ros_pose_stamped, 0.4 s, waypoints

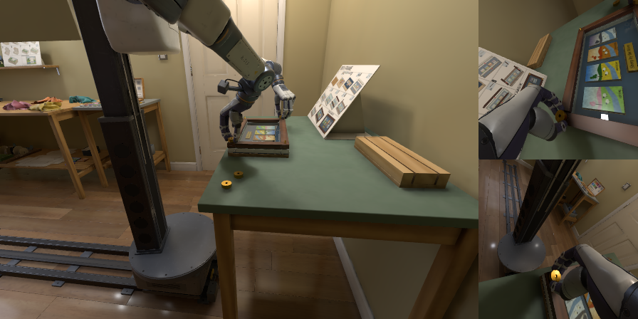R 311 -204 862, 0 -1 -100, -60 80 0, 17, tips 14 29 124, 24 62 125, 5 61 125, -10 42 56, -22 42 51. L 553 96 861, 0 1 -100, -45 89 1, 17, tips 15 -30 124, 24 -63 125, 6 -62 125, -10 -43 56, -22 -42 51. Base. Camera 303 -887 1078, 4 92 -40, 100 -6 -3
right_pose: {position: {x: 0.3115, y: -0.2044, z: 0.8620}, orientation: {x: 0.316, y: -0.949, z: 0.003, w: 0.002}}
right_gripper: {position: 0.0174}
right_thumb: {thumb_x: 0.0139, thumb_y: 0.0293, thumb_z: 0.1244}
right_index: {index_x: 0.0242, index_y: 0.0618, index_z: 0.1252}
right_middle: {middle_x: 0.0054, middle_y: 0.0615, middle_z: 0.1253}
right_ring: {ring_x: -0.0103, ring_y: 0.0422, ring_z: 0.0558}
right_little: {little_x: -0.0219, little_y: 0.0418, little_z: 0.0507}
left_pose: {position: {x: 0.5535, y: 0.0955, z: 0.8612}, orientation: {x: -0.230, y: 0.973, z: 0.006, w: 0.003}}
left_gripper: {position: 0.0175}
left_thumb: {thumb_x: 0.0152, thumb_y: -0.0303, thumb_z: 0.1239}
left_index: {index_x: 0.0237, index_y: -0.0631, index_z: 0.1252}
left_middle: {middle_x: 0.0055, middle_y: -0.0625, middle_z: 0.1249}
left_ring: {ring_x: -0.0102, ring_y: -0.0427, ring_z: 0.0559}
left_little: {little_x: -0.0218, little_y: -0.0416, little_z: 0.0513}
base: {forward: 0.0000, left: 0.0000, turn_left: 0.000}

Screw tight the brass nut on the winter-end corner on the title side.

right_pose: {position: {x: 0.3103, y: -0.2049, z: 0.8622}, orientation: {x: 0.023, y: -1.000, z: 0.003, w: 0.000}}
right_gripper: {position: 0.0029}
right_thumb: {thumb_x: 0.0176, thumb_y: 0.0503, thumb_z: 0.1173}
right_index: {index_x: 0.0217, index_y: 0.0520, index_z: 0.1217}
right_middle: {middle_x: 0.0053, middle_y: 0.0524, middle_z: 0.1214}
right_ring: {ring_x: -0.0105, ring_y: 0.0425, ring_z: 0.0556}
right_little: {little_x: -0.0216, little_y: 0.0417, little_z: 0.0505}
left_pose: {position: {x: 0.5537, y: 0.0955, z: 0.8614}, orientation: {x: 0.069, y: 0.998, z: 0.003, w: -0.001}}
left_gripper: {position: 0.0027}
left_thumb: {thumb_x: 0.0153, thumb_y: -0.0483, thumb_z: 0.1179}
left_index: {index_x: 0.0217, index_y: -0.0552, index_z: 0.1222}
left_middle: {middle_x: 0.0055, middle_y: -0.0533, middle_z: 0.1211}
left_ring: {ring_x: -0.0102, ring_y: -0.0433, ring_z: 0.0555}
left_little: {little_x: -0.0211, little_y: -0.0408, little_z: 0.0516}
base: {forward: 0.0001, left: 0.0000, turn_left: 0.000}
